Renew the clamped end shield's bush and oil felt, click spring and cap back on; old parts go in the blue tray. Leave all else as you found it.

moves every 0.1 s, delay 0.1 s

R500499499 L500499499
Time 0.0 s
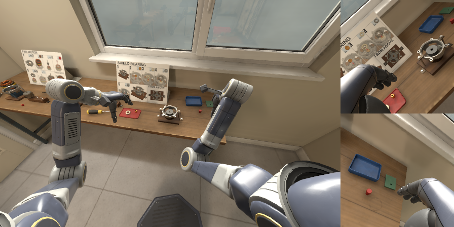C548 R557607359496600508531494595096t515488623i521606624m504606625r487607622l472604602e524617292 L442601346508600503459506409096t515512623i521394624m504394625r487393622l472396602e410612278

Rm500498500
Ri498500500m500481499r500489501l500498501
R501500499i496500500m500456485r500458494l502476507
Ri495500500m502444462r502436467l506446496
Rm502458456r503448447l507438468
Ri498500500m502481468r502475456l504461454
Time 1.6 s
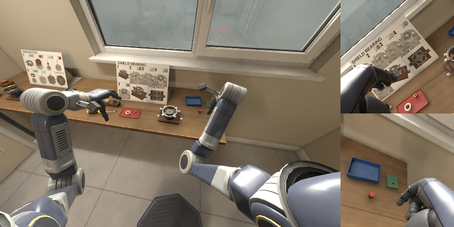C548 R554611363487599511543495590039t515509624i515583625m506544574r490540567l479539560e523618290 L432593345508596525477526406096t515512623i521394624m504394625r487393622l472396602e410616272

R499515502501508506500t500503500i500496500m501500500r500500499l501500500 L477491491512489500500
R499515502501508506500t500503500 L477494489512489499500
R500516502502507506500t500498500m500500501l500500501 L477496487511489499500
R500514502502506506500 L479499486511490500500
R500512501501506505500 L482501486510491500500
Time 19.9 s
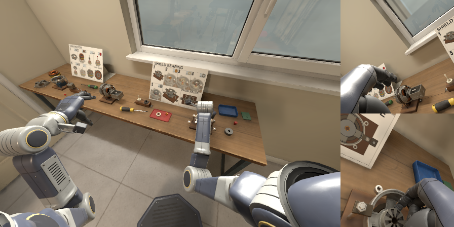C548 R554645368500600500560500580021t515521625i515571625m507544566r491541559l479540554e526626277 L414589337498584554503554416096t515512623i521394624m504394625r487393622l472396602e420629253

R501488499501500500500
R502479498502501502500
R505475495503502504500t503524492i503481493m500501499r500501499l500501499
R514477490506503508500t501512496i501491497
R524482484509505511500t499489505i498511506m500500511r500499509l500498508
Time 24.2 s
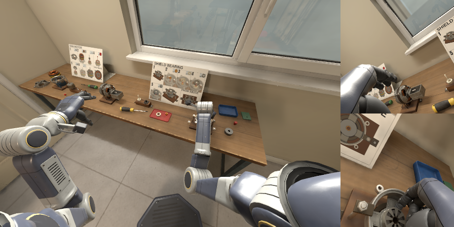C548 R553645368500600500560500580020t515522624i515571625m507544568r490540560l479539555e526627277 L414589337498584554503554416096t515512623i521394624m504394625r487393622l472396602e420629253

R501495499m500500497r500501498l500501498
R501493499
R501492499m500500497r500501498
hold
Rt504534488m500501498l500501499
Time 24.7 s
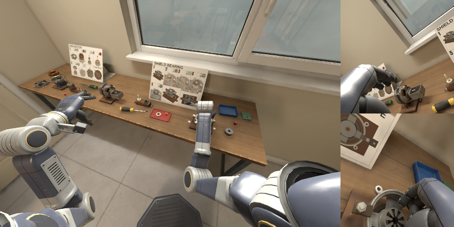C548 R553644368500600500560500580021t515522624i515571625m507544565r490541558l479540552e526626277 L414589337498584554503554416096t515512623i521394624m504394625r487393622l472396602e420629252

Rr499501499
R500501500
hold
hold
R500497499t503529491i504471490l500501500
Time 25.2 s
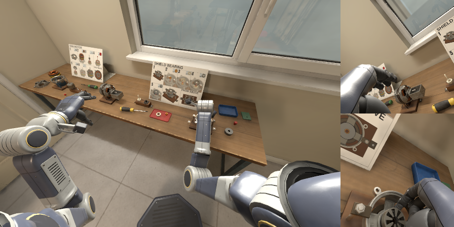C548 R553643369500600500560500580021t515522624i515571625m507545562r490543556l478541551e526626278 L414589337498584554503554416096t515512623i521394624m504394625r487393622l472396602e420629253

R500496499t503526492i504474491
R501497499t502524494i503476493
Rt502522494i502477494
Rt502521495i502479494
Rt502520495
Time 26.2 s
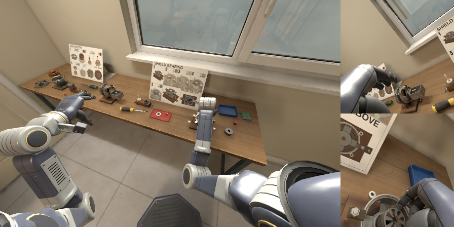C548 R554637368497600502561500579022t515521625i515571625m507545562r490543556l478542551e525625280 L414589337498584554503554416096t515512623i521394624m504394625r487393622l472396602e420629253

R536489476511506513500i503482496
R541497473510507512500
R544500471509508510500e513509485
R545501470507508507500e511507488
R544503470502508502500
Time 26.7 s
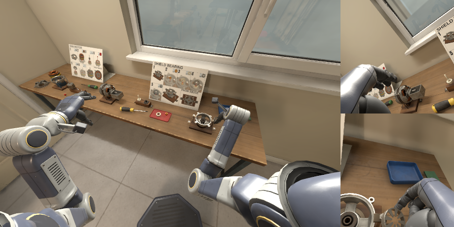C547 R573632356477595523570500571022t515521624i515571626m507545562r490543556l478542551e531629273 L414589337498584554503554416096t515512623i521394624m504394625r487393622l472396602e420629253

R543505471498508499500
R541511473494508495500
R538517475490508492500
R531523480488507491500
R524528485487506491500
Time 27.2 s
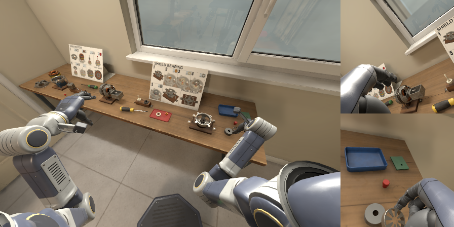C547 R596637341485597520580500560022t515521624i515571626m507545562r490543556l478542551e537631271 L414589337498584554503554416096t515512623i521394624m504394625r487393622l472396602e420629253

R516533490487506491500
R510533494489505492500
R505528497493503495500
R502521498
R501512498
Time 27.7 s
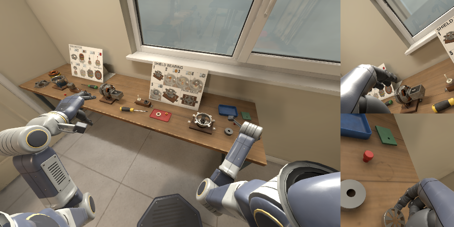C547 R605654335500600500586500552022t515521624i515571626m507545562r490543556l478542551e539633265 L414589337498584554503554416096t515512623i521394624m504394625r487393622l472396602e420629253

hold
hold
hold
R500500500t501514497i501486497
Rt500505499i500495499
Rt500499500i500501500
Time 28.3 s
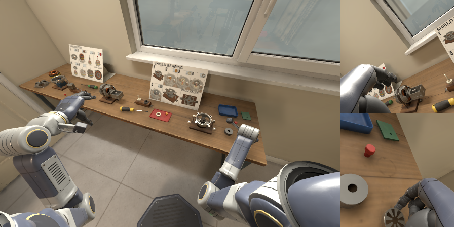C547 R605657335500600500586500551022t515521624i515571626m507545562r490543556l478542551e540634263 L414589337498584554503554416096t515512623i521394624m504394625r487393622l472396602e420629253

R500499499t500498500i501502500
Rt500497500i501504500
Rt500496500i500504500
Ri500504500m500499505r500500503l501498502
Rt500499500m500499506r500499504l500499503
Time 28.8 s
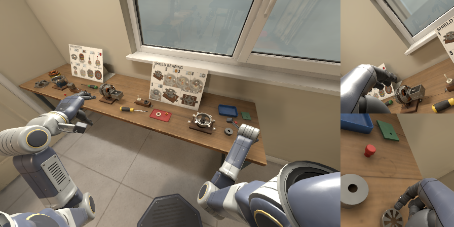C547 R605656335500600500586500551029t515516625i516576626m507545562r490543556l478542551e539634263 L414589337498584554503554416096t515512623i521394624m504394625r487393622l472396602e420629253

Ri500501500m500501507r500498507l500499504
Rm500500506r500499504l500499503
R500498499m500500505r500501504l501498504
R500494499m499499504r500500502
R500489499501499500500r500500502l501499503
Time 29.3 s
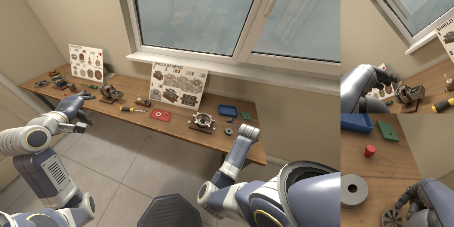C547 R605656335500600500586500551030t515516625i516577626m507544572r490541563l478540556e539634263 L414589337498584554503554416096t515512623i521394624m504394625r487393622l472396602e420629253

R499480500502499501500
R497473501504498503500r500500501
R493469503508497506500r500499501
R488469506512495508500i499500500e494495515
R481472510513494510500r500499501
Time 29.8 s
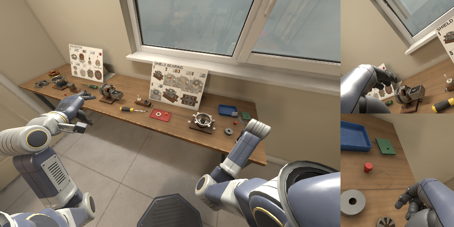C547 R603644336495600507584500554030t515516625i516577626m506544574r490541565l479538559e538632269 L414589337498584554503554416096t515512623i521394624m504394625r487393622l472396602e420629253

R473476515513493510500l500501501
R467482520512493509500
R462487524509493508500
R459492526506492506500
R458497526503492503500
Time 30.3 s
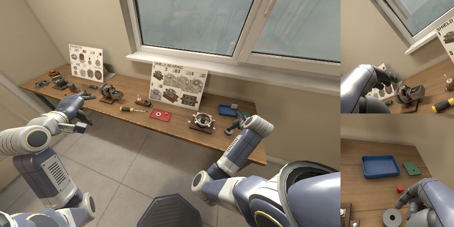C547 R584632349475593528575501566030t515516625i515578626m506544574r490540566l478539560e535631272 L414589337498584554503554416096t515512623i521394624m504394625r487393622l472396602e420629253

R458499527499492499500
R457499528497492496500
R457500528495492493500
R459503526493493491500
R470510519494494491500
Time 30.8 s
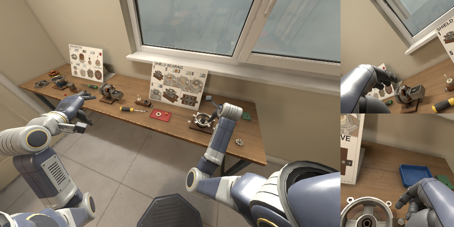C548 R560632364477596519564500577030t515516625i515578626m506544574r490540566l478539560e529628275 L414589337498584554503554416096t515512623i521394624m504394625r487393622l472396602e420629253

R483515511495495493500
R493511504
R499503500500500499500
hold
R500499499500500500500
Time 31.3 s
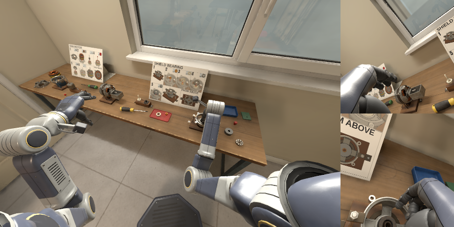C548 R553637368485598512560500580030t515516625i515578626m506544574r490540566l478539560e526627277 L414589337498584554503554416096t515512623i521394624m504394625r487393622l472396602e420629253

R500501499t500501500i500499500
R501509499t500506499i500494499r500500499l501500499
R501516499t500503500i500497500r500501500
R501517500t500506499i501493499r500500499
R501514499t500499500i500501500r500500501
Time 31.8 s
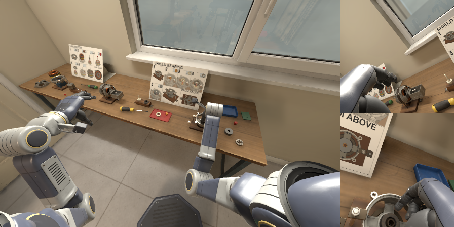C548 R554642368485598511560500580024t515520624i515574625m506544574r490540566l479539559e528628275 L414589337498584554503554416096t515512623i521394624m504394625r487393622l472396602e420629253

R500508499i500501500
Rl500500501
hold
hold
Rt500505500i500495500
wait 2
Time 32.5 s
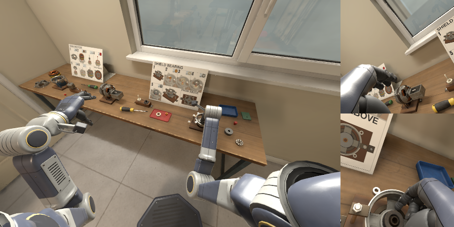C548 R553645368485598512560500580024t515519624i515574625m506544574r490540567l479539560e529629273 L414589337498584554503554416096t515512623i521394624m504394625r487393622l472396602e420629253

Rt500504500i500495500
Ri499500500
Rt500499500i500499500
Rt500504499i500494498r500500499l500500499
Rt500509498i501489497m501500497r500500497l500500497
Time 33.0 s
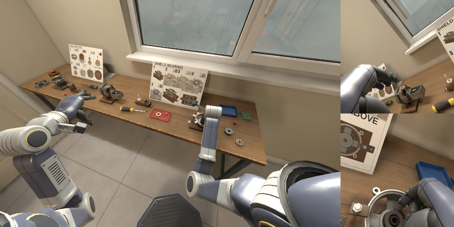C547 R553645369485598512560500580019t515524624i515571626m506544574r490540567l479539560e529629273 L414589337498584554503554416096t515512623i521394624m504394625r487393622l472396602e420629253

Rt501512497i501487497
Rm500500497r500500497l501500497
Rt501512498m500500497r500500497l501501498
Ri502489498m500500497r500500497l501501498
Rt501511498m500500497r500500497l500500498
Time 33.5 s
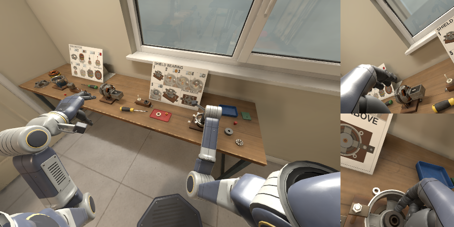C547 R554645369485598512560500580015t515525624i515568625m506544570r490540563l479540556e529629273 L414589337498584554503554416096t515512623i521394624m504394625r487393622l472396602e420629253

Rm500500497r500500497l500500498
hold
R501499499i501489497m500500497r500501497l500501498
R501497499
R501489499e494496506
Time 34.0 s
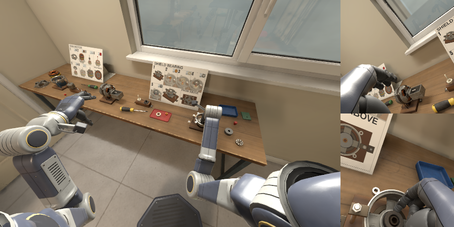C548 R554645368485598511560500580015t515526624i516568625m506544565r490540558l478541553e529629273 L414589337498584554503554416096t515512623i521394624m504394625r487393622l472396602e420629253

R501479499501500501500m500501498r500501499l500501498e491493511
R508474503503501504500
R524473510507503508500
R536480515509504511500r500501499
R543491519510505511500
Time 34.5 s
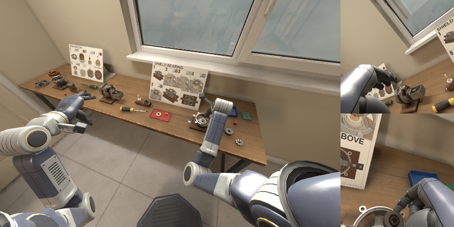C547 R560633372477595519562499578016t515526624i515568625m506545563r490541557l478542551e526625280 L414589337498584554503554416096t515512623i521394624m504394625r487393622l472396602e420629253

R546499520509505510500
R546500521508505508500
R545501521507505506500
R545502521506505505500
R545503522504505504500
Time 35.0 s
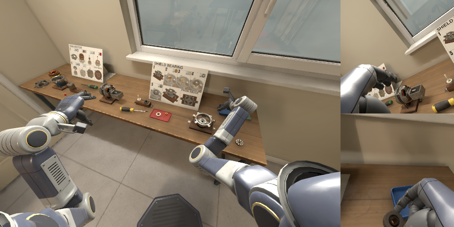C548 R584632384465587535569499572015t515526624i515567625m506545563r490542556l478542551e534619294 L414589337498584554503554416096t515512623i521394624m504394625r487393622l472396602e420629253

R544505522502505502500
R542510521501505501500e523482522
R540517520500506500500
R531521516499505499500
R517523509499504498500
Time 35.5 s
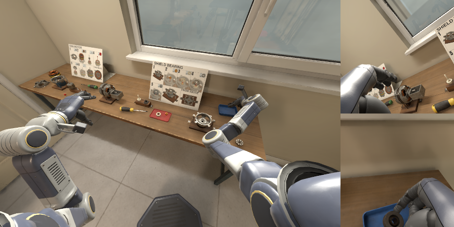C548 R608638396465585540576501566015t515526624i515567625m506545563r490542556l478542551e548609307 L414589337498584554503554416096t515512623i521394624m504394625r487393622l472396602e420629253

R507518503
R501508500
hold
hold
hold
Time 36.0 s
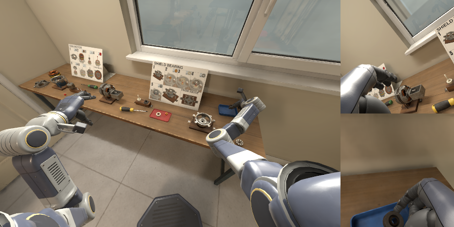C548 R611644398467585540577500564015t515526624i515567625m506545563r490542556l478542551e552609308 L414589337498584554503554416096t515512623i521394624m504394625r487393622l472396602e420629253

hold
hold
R499500499
hold
hold
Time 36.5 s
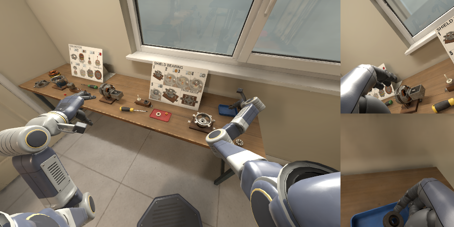C548 R611644398467585540577500564015t515526624i516567625m506545563r490542556l478542551e551609308 L414589337498584554503554416096t515512623i521394624m504394625r487393622l472396602e420629253

hold
hold
R498504502
R496510504
R496516503
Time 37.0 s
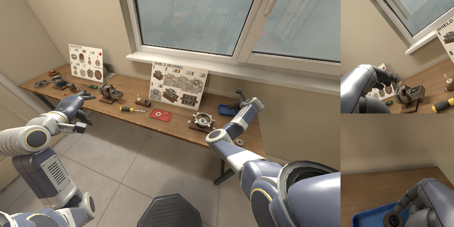C548 R610646399467585540577500564015t515526624i516567625m506545563r490542556l478542551e551609308 L414589337498584554503554416096t515512623i521394624m504394625r487393622l472396602e420629253

R497518502
R499515501
R500511499t501512497i501489498r499501499
hold
R499501499
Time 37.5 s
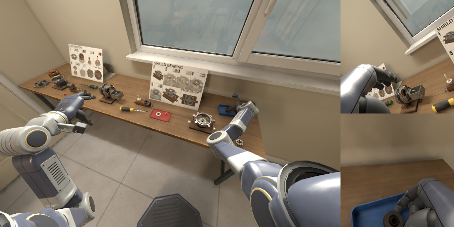C548 R609654400467585540577500564015t515526624i515567625m506545563r490543556l478542551e552610306 L414589337498584554503554416096t515512623i521394624m504394625r487393622l472396602e420629253

hold
hold
hold
hold
hold
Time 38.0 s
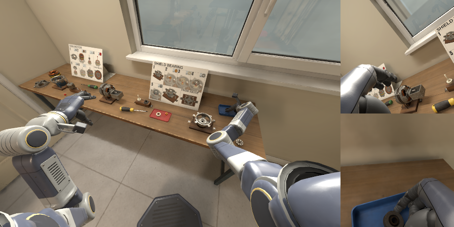C548 R609654400467585540577500564015t515526624i515567625m506545563r490543556l478542551e552610306 L414589337498584554503554416096t515512623i521394624m504394625r487393622l472396602e420629253

R500499499t500508498i501492498
R500498499t500502500i500498500
Rt500499500i500501500
R500497499t500498500i500502500
R500493499t500497500i500503500
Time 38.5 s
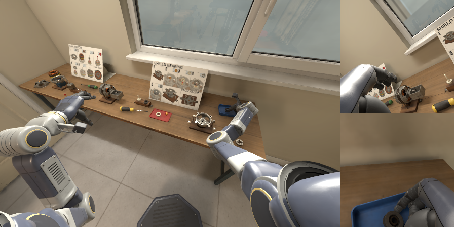C548 R609654400467585540577500564017t515525624i515569626m506545563r490543556l478542551e552610306 L414589337498584554503554416096t515512623i521394624m504394625r487393622l472396602e420629253

R500487499t500496500i500505500m500500501r500500501
R498478499t500494500i500505500m500499505r500499502l500499501
R495468498501498501500t500496500m500500506r500498506l501498505
R487461496502496501500m500500506r500499504l501497505
R476460494503494501500m500500506r500499506l501499506e484496502
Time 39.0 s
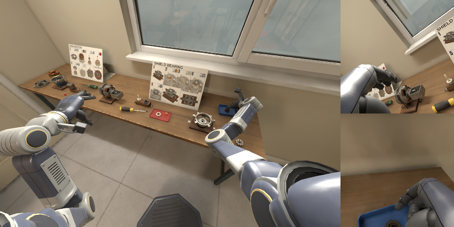C548 R608642400466585541576500565026t515519624i515575626m506544568r490541559l478540553e551609307 L414589337498584554503554416096t515512623i521394624m504394625r487393622l472396602e420629253

R464471492503494502500m500499505r500499505
R454484490502494502500l500500503
R449495489501493501500m500500502r500500502
R449499489501493501500r500500501l500500501
R449500489501493501500
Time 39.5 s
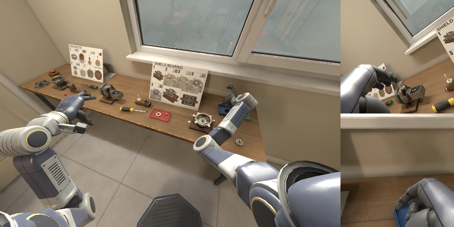C548 R584632395460582540568498573026t515519624i515575626m506544574r490540565l478539559e538613303 L414589337498584554503554416096t515512623i521394624m504394625r487393622l472396602e420629253

R449500490500493500500
R448500491499493499500e479509481
R448499493498494498500e480506483
R447499495498494497500e483504484
R447499496497493496500e485502487
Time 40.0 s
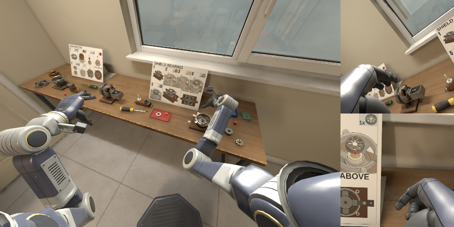C548 R555631391457584534559497581026t515519624i515575626m507544574r490540566l478539559e527619291 L414589337498584554503554416096t515512623i521394624m504394625r487393622l472396602e420629253

R448499497496493495500e485500491
R448499499496494495500e485497494
R447499501496494494500e485494497
R446498502495494493500e484491500
R446498502495494492500e484488503
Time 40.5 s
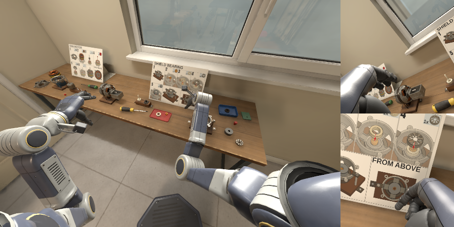C548 R526631390463590522548498588026t515519624i515575626m507544574r490540566l478539559e518619286 L414589337498584554503554416096t515512623i521394624m504394625r487393622l472396602e420629253

R447500502495494491500e484487505
R450509502495494490500e486488505
R455517502495494490500
R471522501496495492500
R486523500497496495500
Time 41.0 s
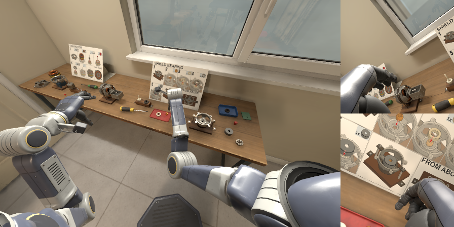C548 R499637391479597509538499593026t515519624i515575626m507544574r490540566l478539559e511612287 L414589337498584554503554416096t515512623i521394624m504394625r487393622l472396602e420629253

R497515500499498498500
R501504499500499499500
hold
hold
hold
hold
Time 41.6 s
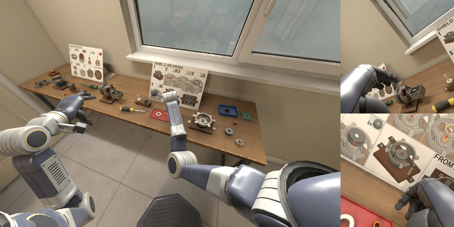C548 R497642391482598507535500594026t515519624i515575626m507544574r490540566l478539559e511612288 L414589337498584554503554416096t515512623i521394624m504394625r487393622l472396602e420629253

hold
R502499500
hold
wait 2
R498504499t500504501i500494500
R495509500
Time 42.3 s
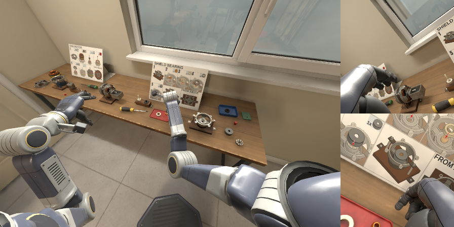C548 R497642392482598507535500594026t515519624i515575626m507544574r490540566l478539559e511612288 L414589337498584554503554416096t515512623i521394624m504394625r487393622l472396602e420629253

R493514500t500505500i500494500
R493517500t500506500i500495500
R494518500t500505499i500495499
R497517500t500503500i500498500
R500513499
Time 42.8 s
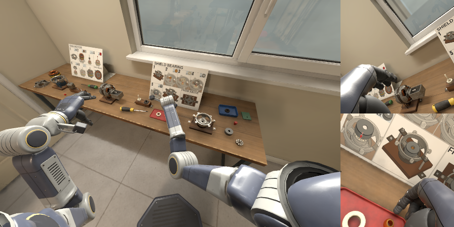C548 R493651392482598507535500594014t515526624i515566625m507544574r490540566l478539559e511613288 L414589337498584554503554416096t515512623i521394624m504394625r487393622l472396602e420629253

R501509499
hold
hold
hold
Rt500505500i501494500
hold
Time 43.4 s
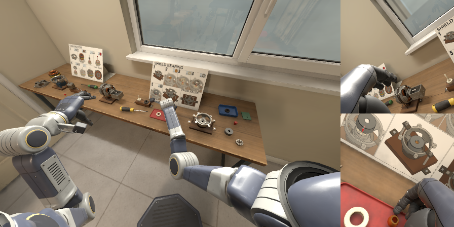C548 R493655392482598507535500594013t515527625i515567626m507544574r490540566l478539559e512614287 L414589337498584554503554416096t515512623i521394624m504394625r487393622l472396602e420629253

Rt500505500i501494500
Rt500505500i500494500
Rt500503499i500496499
R501500499t500507498i501492497m500500498r500500498l501500499
Rt500508497m500500497r500500497l501500497
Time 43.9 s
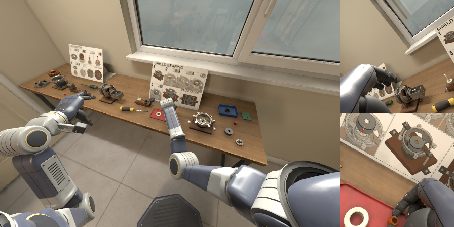C548 R493655392482598507535500594006t515531625i516561626m507544574r490540566l478539559e512614287 L414589337498584554503554416096t515512623i521394624m504394625r487393622l472396602e420629253

Rt500510497i501491497
Rm500500497r500500497
Rt501509498m500500497r500500497l500500498
Rm500500497l500501498
R502494499500501501500m500500497r500500497l501501498
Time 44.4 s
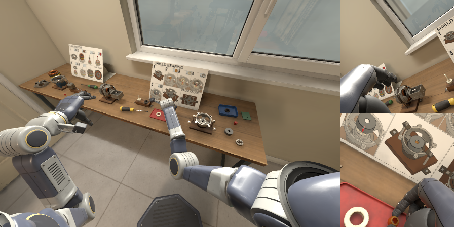C548 R493655392482598507535500594005t515532624i516560625m507544570r490540561l479540555e512614287 L414589337498584554503554416096t515512623i521394624m504394625r487393622l472396602e420629253

R503483499500501502500m500500497r500501497l501501498
R508471496502501505500m500500497l500501498
R518462492504503510500
R529462488505505513500t502510497i502490497m500500497r500501498l500501498
R538469484506506513500e505511486
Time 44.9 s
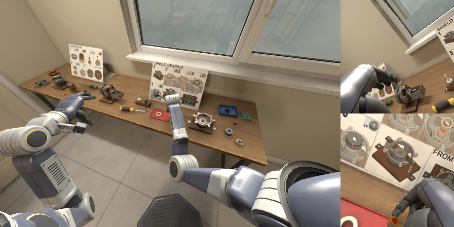C548 R498641390472595512539500592005t515532624i516560625m507544566r490541558l478541552e512615285 L414589337498584554503554416096t515512623i521394624m504394625r487393622l472396602e420629253

R545478482505506511500
R547486481503505508500m500501499r500501499
R549492480501505504500
R549496480500506500500
R548498481498506497500
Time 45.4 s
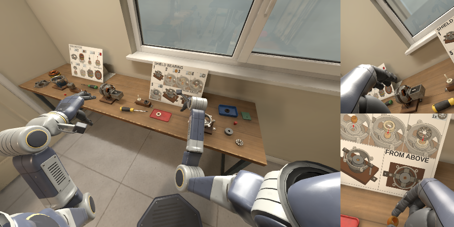C548 R523632380460589522549500587005t515532624i516560625m507545563r490542556l479542551e518622278 L414589337498584554503554416096t515512623i521394624m504394625r487393622l472396602e420629253

R547499481496505494500
R546500481494505491500
R546501482492506489500
R538507485492505489500
R524514490493504490500
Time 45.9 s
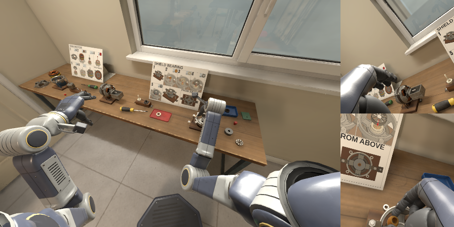C548 R549632370476596517558500581005t515532624i516560625m507545563r490542556l479542551e523625278 L414589337498584554503554416096t515512623i521394624m504394625r487393622l472396602e420629253

R512514495495502493500
R505506498
hold
hold
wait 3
R499500499
